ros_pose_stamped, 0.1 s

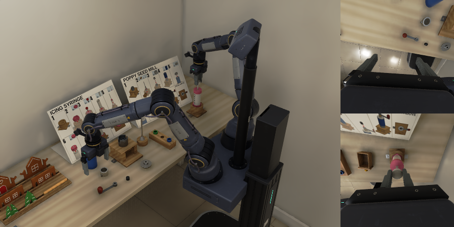R 455 -366 1016, 0 0 -100, 0 -100 0, 28. L 400 501 1042, 0 0 -100, 0 -100 0, 110. Base. Camera -675 1398 2322, 49 -64 -59, -80 -60 1
right_pose: {position: {x: 0.4550, y: -0.3662, z: 1.0157}, orientation: {x: 1.000, y: -0.001, z: -0.001, w: 0.002}}
right_gripper: {position: 0.0282}
left_pose: {position: {x: 0.4000, y: 0.5009, z: 1.0420}, orientation: {x: -1.000, y: 0.000, z: 0.001, w: 0.000}}
left_gripper: {position: 0.1100}
base: {forward: 0.0000, left: 0.0000, turn_left: 0.000}

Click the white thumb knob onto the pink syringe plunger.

right_pose: {position: {x: 0.4547, y: -0.3658, z: 1.0115}, orientation: {x: 1.000, y: -0.001, z: -0.001, w: 0.002}}
right_gripper: {position: 0.0002}
left_pose: {position: {x: 0.4002, y: 0.5007, z: 1.0421}, orientation: {x: -1.000, y: 0.000, z: 0.000, w: 0.000}}
base: {forward: 0.0000, left: 0.0001, turn_left: 0.001}
